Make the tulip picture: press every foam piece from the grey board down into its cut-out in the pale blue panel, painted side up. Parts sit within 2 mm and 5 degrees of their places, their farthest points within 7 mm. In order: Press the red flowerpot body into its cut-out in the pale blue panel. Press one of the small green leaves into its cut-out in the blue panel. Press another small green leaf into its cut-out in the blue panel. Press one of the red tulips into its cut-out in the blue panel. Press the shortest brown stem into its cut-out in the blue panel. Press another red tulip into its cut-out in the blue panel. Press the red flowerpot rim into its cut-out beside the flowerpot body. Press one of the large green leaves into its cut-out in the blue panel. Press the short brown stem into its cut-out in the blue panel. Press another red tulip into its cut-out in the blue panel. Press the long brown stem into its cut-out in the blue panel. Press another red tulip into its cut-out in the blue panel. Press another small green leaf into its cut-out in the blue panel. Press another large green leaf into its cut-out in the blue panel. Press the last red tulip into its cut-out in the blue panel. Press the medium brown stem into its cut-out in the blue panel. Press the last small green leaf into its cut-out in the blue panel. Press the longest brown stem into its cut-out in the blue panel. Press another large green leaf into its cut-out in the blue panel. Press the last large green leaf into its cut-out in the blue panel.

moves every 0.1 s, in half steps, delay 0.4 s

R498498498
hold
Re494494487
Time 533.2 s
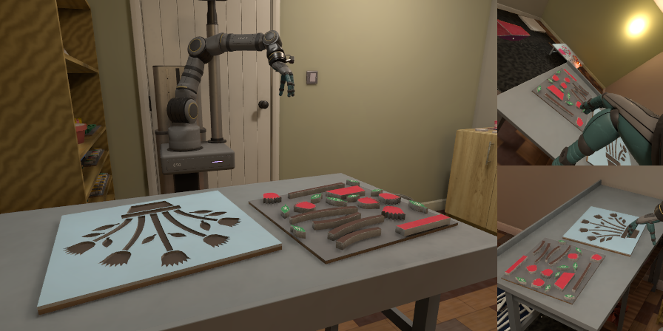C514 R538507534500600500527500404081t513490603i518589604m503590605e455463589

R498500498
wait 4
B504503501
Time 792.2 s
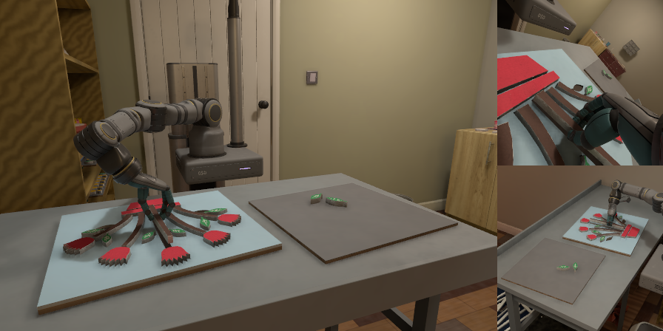C514 R449574418500600500591500541011t513527604i518550606m504551605e431521482

R500516500
R500514500
hold
hold
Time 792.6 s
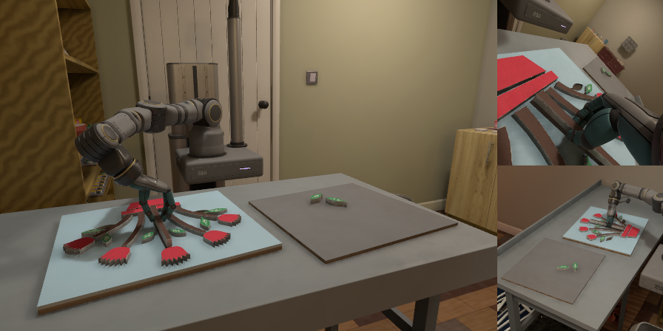C514 R449575418499600502592500539011t513527604i518550606m504551605e431522482

hold
hold
hold
Rt500501500i500499500
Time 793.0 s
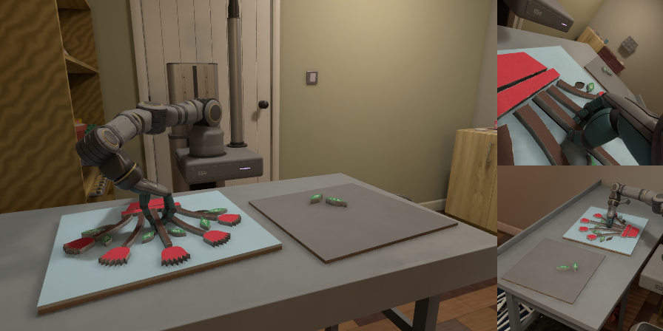C514 R449577418499600502592500539011t513527604i518550606m504551605e431522482

Rt501500500i500501500
Rt500499500m500501500
Rt500498500i500502500m500502500
Rt500498500i500502500m500503500
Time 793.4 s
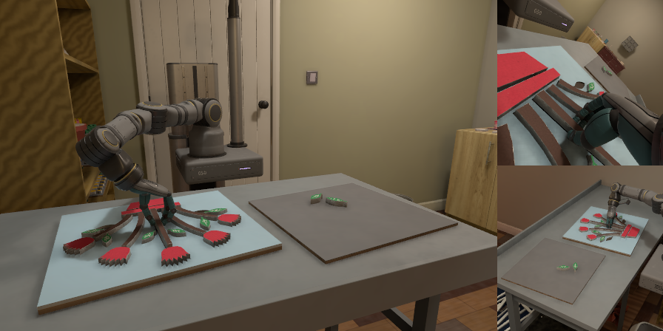C514 R449577418499600502592500539012t513527604i518551606m504551605e431522482

Rm500502500
Ri500503500
hold
Rm500501500
R500498498t500499500
R500494498
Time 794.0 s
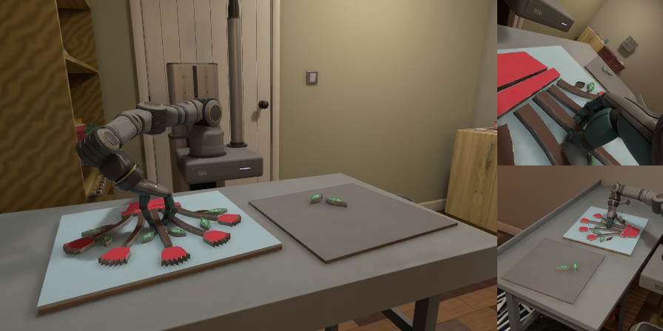C514 R449577418499600502592500539016t513525604i518553606m504554605e431523482

R500486500
R500480500
R500476498498500502500
R500476492494500509500
R499480484487500522500
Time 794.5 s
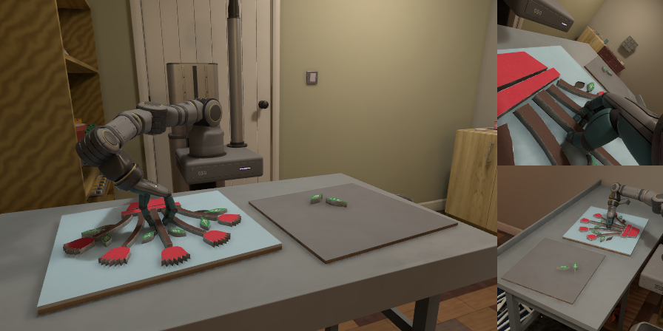C514 R449577418499600502592500539018t513524604i518555606m504555605e431522482

R497486477483500531500
R497492477481500533500
R498500481484500527500
R499508487
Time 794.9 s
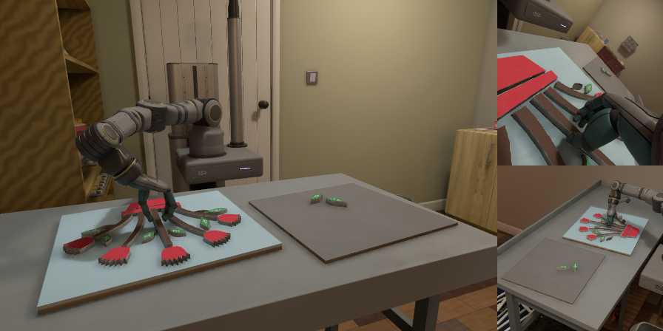C514 R449573418496600501592503539018t513524604i518555606m504555605e431519482

R499516494
R498518498
R498520500
R498524500e499516496
